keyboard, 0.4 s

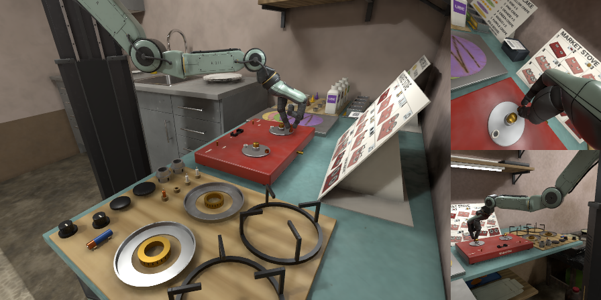R 229 286 804, 5 100 0, 98 -5 -20, 0, tips 20 44 149, 22 68 151, 8 54 76, -14 51 68. Base. Camera 373, -2 43 90, 100 4 0

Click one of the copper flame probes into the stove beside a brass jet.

> z4 thumb 0 -6 0 index -1 6 0 middle 0 0 1 ring 0 0 1
